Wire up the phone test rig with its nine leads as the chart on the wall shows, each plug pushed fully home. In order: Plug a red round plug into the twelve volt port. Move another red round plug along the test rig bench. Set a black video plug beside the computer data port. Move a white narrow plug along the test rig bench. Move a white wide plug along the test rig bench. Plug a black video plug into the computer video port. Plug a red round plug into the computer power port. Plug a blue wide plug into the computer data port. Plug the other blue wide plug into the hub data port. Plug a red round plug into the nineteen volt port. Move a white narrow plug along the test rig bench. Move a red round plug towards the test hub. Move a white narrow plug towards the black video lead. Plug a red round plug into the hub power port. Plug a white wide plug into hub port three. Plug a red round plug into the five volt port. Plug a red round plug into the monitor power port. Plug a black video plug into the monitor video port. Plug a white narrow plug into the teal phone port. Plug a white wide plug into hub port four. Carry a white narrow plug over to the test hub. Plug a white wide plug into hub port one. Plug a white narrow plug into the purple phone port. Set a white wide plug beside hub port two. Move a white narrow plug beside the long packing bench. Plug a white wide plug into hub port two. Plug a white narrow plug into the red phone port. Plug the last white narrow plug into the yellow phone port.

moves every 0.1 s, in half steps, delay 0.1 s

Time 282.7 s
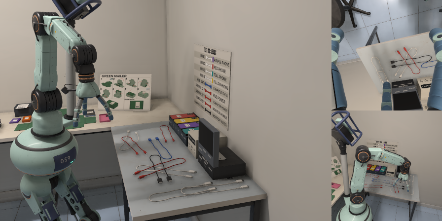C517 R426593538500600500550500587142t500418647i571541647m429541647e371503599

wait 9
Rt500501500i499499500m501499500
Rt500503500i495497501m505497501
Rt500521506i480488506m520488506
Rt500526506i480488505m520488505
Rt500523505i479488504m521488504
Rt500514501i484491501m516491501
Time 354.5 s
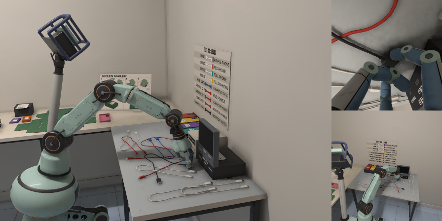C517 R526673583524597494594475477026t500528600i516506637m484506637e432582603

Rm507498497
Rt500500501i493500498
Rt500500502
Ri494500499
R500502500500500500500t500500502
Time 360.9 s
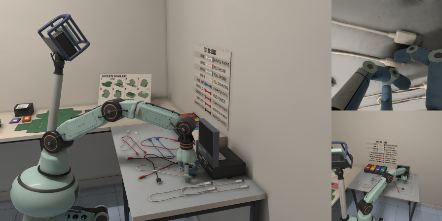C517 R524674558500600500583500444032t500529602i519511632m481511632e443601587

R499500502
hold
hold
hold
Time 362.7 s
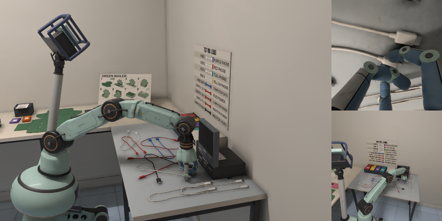C517 R524674558500600500583500444021t500528603i513503633m487503633e443601587

R502462501
R500456500
R500460500
R501478498
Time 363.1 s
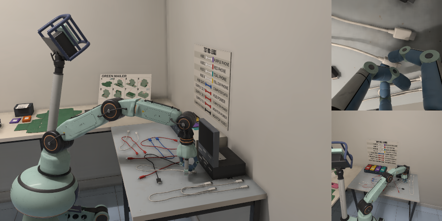C517 R524667558500600500583500444021t500529602i513504633m487503633e442600587

R500492500
hold
hold
B500499500
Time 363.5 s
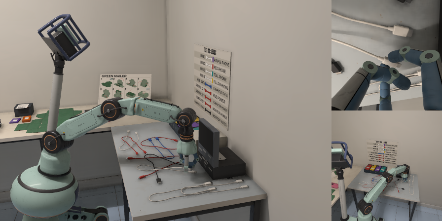C517 R524665558500600500583500444021t500528603i513504633m487503633e442600587

B499496500
B498491500
B497485500
B495480500
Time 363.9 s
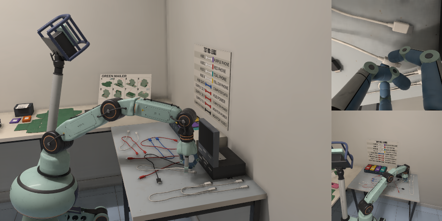C517 R524665555500600500583500444021t500529602i513504633m487503633e442600583

B494476500
B494473501
B494470501
B493468500
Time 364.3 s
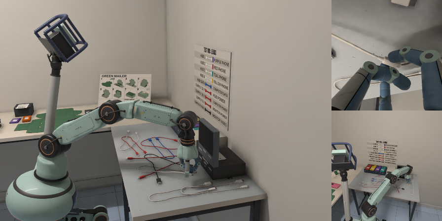C517 R524665543500600500583500444021t500529602i513504633m487503633e442600572

B492465500
B491463500
B491463501
B492464501
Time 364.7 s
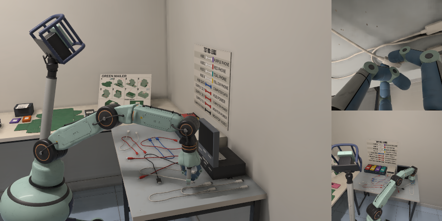C517 R524665527500600500583500444021t500528603i513504633m487503633e442600556

B492463501
B492465500
B493467500
B493470500
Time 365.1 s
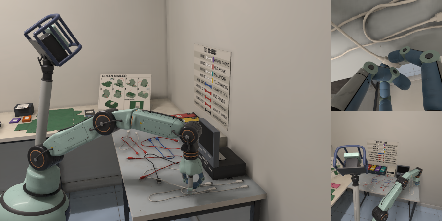C517 R525665511500600500583500444021t500529602i512505633m487503633e443600540

B494473500
B495477500
B496481500
B496485501
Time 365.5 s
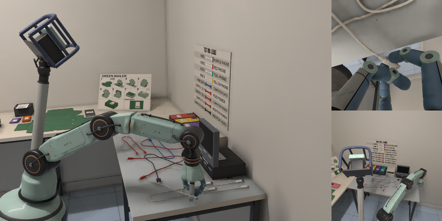C517 R525665501500600501583500444021t500528603i512505633m487502633e443600529

B497490501
B499495500
hold
hold
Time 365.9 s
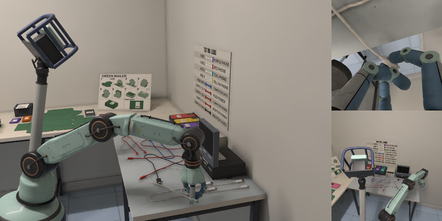C517 R525665498500600500583500444021t500529602i512506633m487502633e443600526

hold
hold
hold
R499498514
R498498533
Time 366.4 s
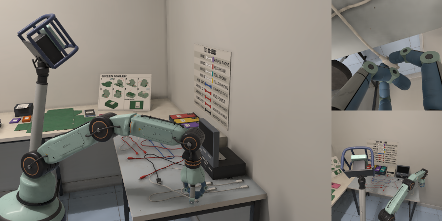C517 R525665498500600500583500444021t500529602i512506633m487502633e443599527

R497496555500504500500
R497496572500510500500
R497494579500514500500
R496494581500516500500
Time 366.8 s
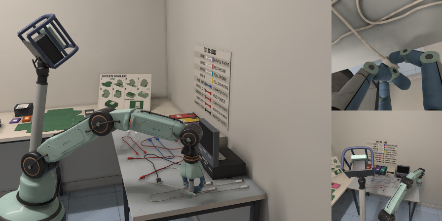C517 R525664511500600500580500440021t500528603i512506633m487502633e441593535

R497494579500518500500
R496494581502518501500
R497494579502518501500
R496494581500520500500
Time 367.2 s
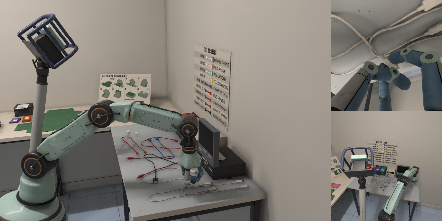C517 R524663529500600500571500430021t500529602i511506633m487502633e439589543

R490492579500522500500
R478492568502522501500
R458492531502522501500
R441492492500524500500
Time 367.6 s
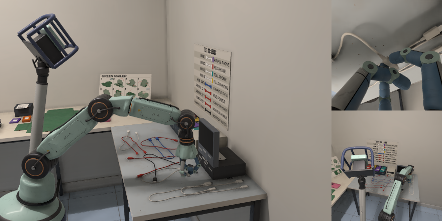C517 R521661544500600500559500419021t500528603i511506633m487502633e434583549

R435492463500524500500
R442494451500522500500
R443496446502522501500
R441498448500524503500
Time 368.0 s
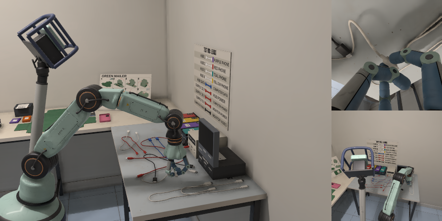C517 R507660536501600500544500410021t500529602i511507633m487502633e423573546

R437502450499522502500
R434504455499522502500
R431508462499520502500
R430510467499520502500
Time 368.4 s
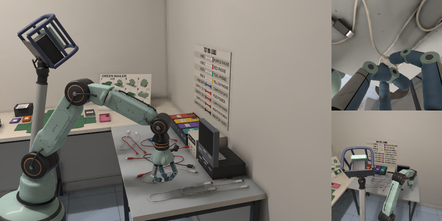C517 R493661526500600500528500404021t500529602i511507633m487501633e414566545

R428512470500520500500
R426514473500518500500
R429516476499516502500
R432516478499514502500
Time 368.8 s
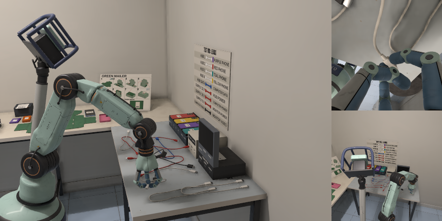C517 R480663520501600501516501401021t500528603i511507633m487501633e406562546

R446512483499510502500
R465506490499506502500
R483504493
hold
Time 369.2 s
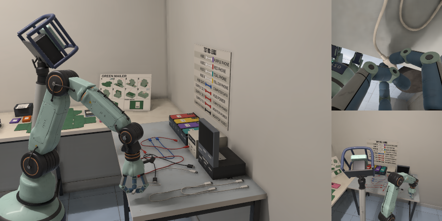C517 R467666516500600500507500400021t500529602i511507633m487501633e399559547

hold
hold
hold
hold
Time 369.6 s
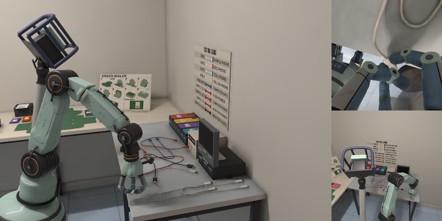C517 R467666516500600500508500400021t500528603i511507633m487501633e400559547

hold
hold
hold
hold
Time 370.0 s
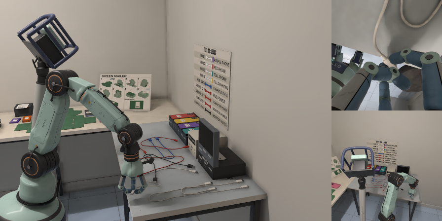C517 R467666516500600500508500400021t500529602i511507633m487501633e400559547

hold
hold
R500494500
R500488500
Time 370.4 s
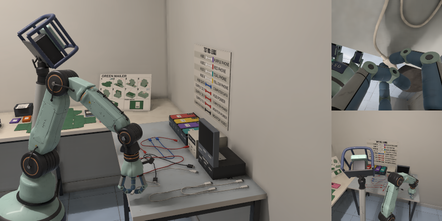C517 R467666516500600500508500400021t500529602i511507633m487501633e399559547

hold
hold
hold
B497500500
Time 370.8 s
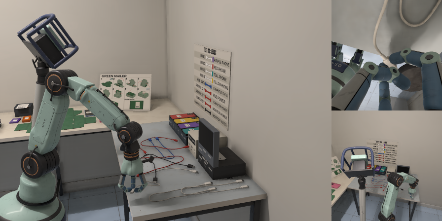C517 R467665516500600500508500400021t500528603i511507633m487501633e399559547

B487500500
B473500500
B460500500
B449500500
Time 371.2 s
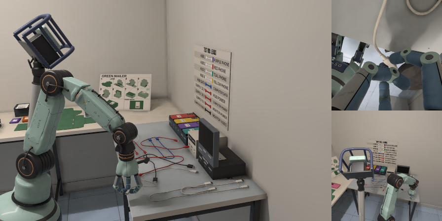C517 R458665514500600500508500400021t500529602i511507633m487501633e389559544

B443499500
B439499499
B441499499
R502500501 B444500500
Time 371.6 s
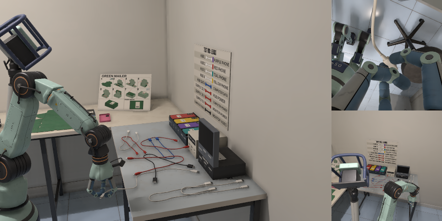C517 R433665507500600500507500400020t500528603i511507633m487501633e364559538

B451500500
B462500500
B474499500
B488499500
